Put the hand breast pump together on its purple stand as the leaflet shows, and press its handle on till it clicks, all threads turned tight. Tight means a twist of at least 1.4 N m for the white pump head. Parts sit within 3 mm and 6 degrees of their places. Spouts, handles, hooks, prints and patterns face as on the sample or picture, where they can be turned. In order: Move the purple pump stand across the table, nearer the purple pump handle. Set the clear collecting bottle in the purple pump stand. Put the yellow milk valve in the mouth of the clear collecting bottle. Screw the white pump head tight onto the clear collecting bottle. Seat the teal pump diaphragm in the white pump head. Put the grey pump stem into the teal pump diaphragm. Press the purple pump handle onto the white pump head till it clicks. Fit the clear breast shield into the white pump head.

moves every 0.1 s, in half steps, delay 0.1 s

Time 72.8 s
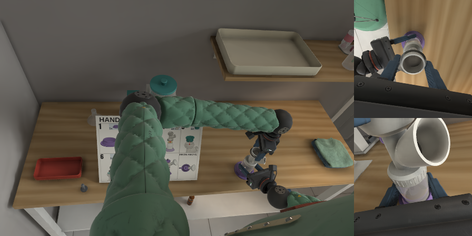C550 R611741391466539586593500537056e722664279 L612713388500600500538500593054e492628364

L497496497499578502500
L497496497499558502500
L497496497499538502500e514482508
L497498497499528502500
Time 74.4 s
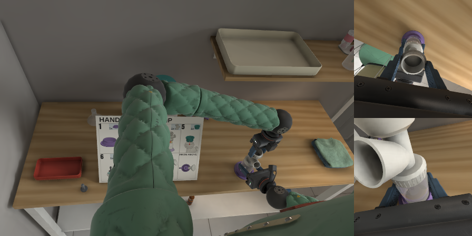C550 R611741392469538587594500534056e721666278 L612713388500600500593500536054e493620367

L499498498501514502500
L499496498501514502500
L497496497499514502500
L497496497499514502500
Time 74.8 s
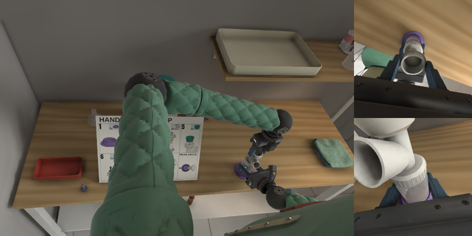C550 R611741392469538587594500534056e720666278 L612713388500600500595500530054e494619367

L499498496499512502500
L499498496499512502500
L499498496499514502500
L497496495500514500500
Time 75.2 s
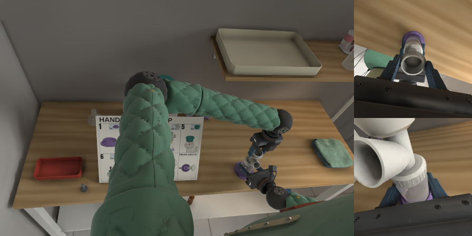C550 R611741391469537587594500534056e720666277 L612713388499600500597501526054e494619368

L497496495500512500500
L497498495500512500500
L499498496499518502500
L499498496499522502500
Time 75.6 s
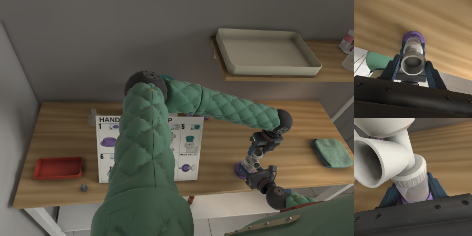C550 R611741391469537587594499534056e720666277 L612713388499600500598501519054e494618368

L499498498500526500500e514492504
L499498498500526500500
L497496497500522500500
L497498495500518500500
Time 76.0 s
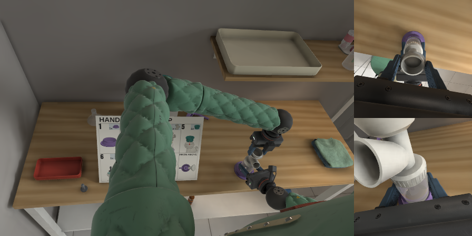C550 R611741392470537588595499533056e720666277 L612713388499600500600501510054e495616368

R499496498500500500500 L499496498500498500500
hold
hold
hold
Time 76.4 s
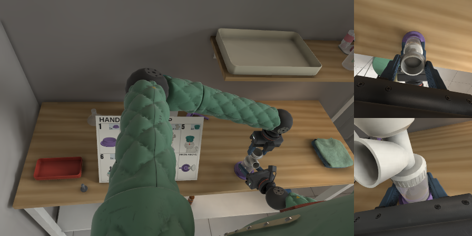C550 R611741392469538588594499533056e720666277 L612713388499600500600501509054e495617368

R501498498
R501498498500502500524
hold
hold
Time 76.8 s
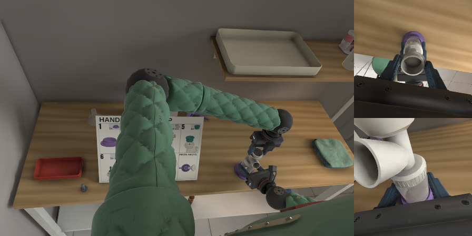C550 R611741392470538588594499533080e720666277 L612713388499600500600501509054e495617368

hold
R500494494
R503488482
R508480469 L499496496500492500500
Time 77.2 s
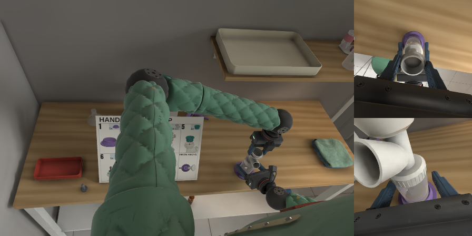C550 R612740390470538588595499532080e721665276 L612713388499600500600501510054e495617368

R515468450 L499494496500468500500
R517462443 L499494498502446501500
R515466450 L499496498502436501500e504522493
R511476468 L499498496500444500500
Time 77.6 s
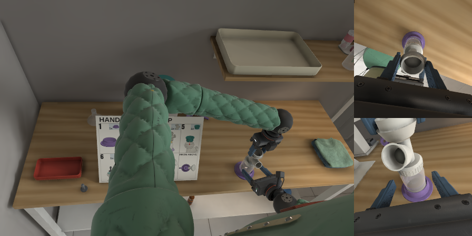C550 R615734380470538588595499532080e726658270 L612713388499600500591501541054e494620367

R505488483 L499498498500466500500
L498498499500490500522
hold
hold
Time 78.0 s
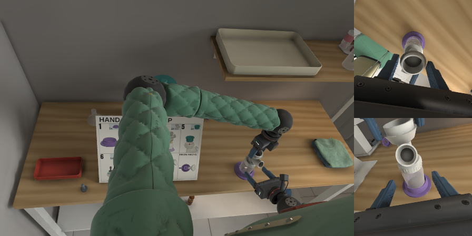C550 R616733378470538588595499532080e727656269 L612713388499600500584501554076e493622366

hold
hold
R499496498
hold
hold
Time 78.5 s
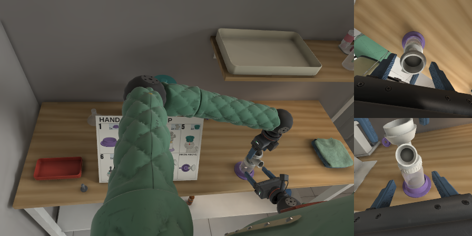C550 R616733378470538588595499532080e727656269 L612713388499600500584501554076e494621366

R503496488 L501484498
R508496477 L499468498
R513496458 L494448498502498499500
R520496441 L487434501504494499492
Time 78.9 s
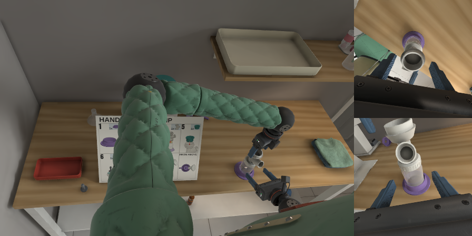C550 R617733374470538588595499532080e728654266 L612707388499600500584501554076e492619367

R526494426 L470426504507486498500e467462508
R530496419502500501500 L448430509509480496500e445460504
R527496424 L426444513514470493500
R522496433 L408456517517460492500
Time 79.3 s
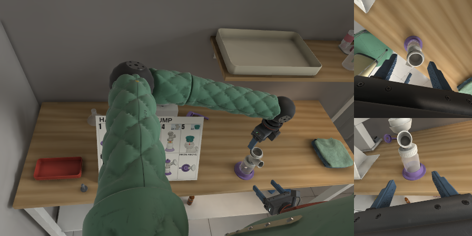C550 R623732359470537588595499533080e731646255 L602694390501600508575494566068e479611368

R517496453 L400464519515454490500
R510496470 L397466520512452487500
R506498485 L395470521509448484500
L397470520505448483500
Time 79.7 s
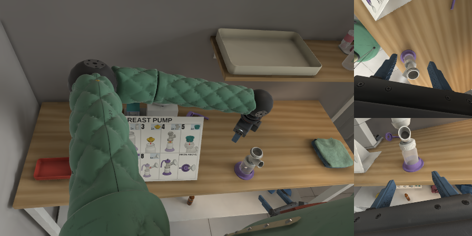C550 R626732352470537588595499533080e732641251 L581687395506598518547481586068e456610361

R501498498 L395472520501446482500e396512447
L396474518496442478500e400518440
L396478518488438474500e402526432
L396480518481434472500
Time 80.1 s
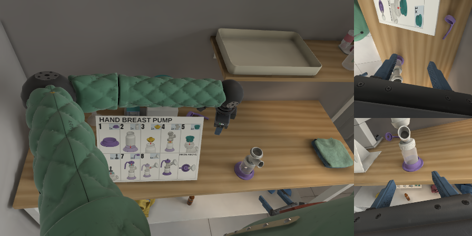C550 R626732352470537588595499532080e733641251 L559682399514597519504480598068e433614347

L395486521475430470500
L398490524470426471500
L400494527468426473500
L401496529466424472500e449528437
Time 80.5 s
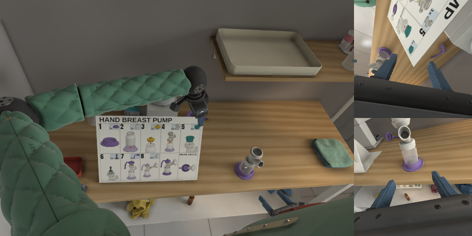C550 R626732352470537588595499532080e733641251 L538680405526596510452504588068e417621332

L400502533466424474500e455522442
L401506536464424478500
L403508538466426480500
L403510538467428483500
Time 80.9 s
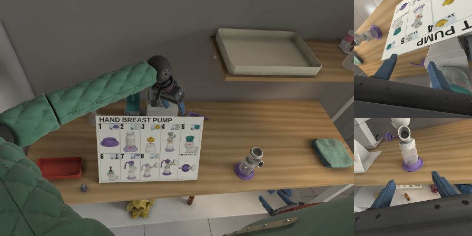C550 R626732352470537588595499532080e733641251 L517681412539592504417533545068e408626320

L400512541466430487500
L400516541464430488500e487506480
L401516544464428488500e490502485
L404518542463428490500e493504488
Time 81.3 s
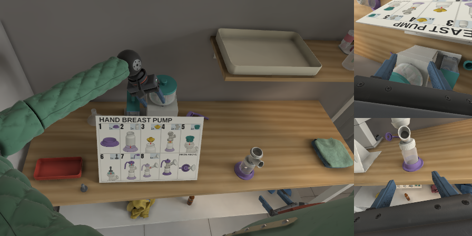C550 R626732352470537588595499532080e733641251 L496685422546589502412546488068e404627314

L404524541463428490500e498506491
L402530540463424492500
L403536536463422492500
L409544531463422492500
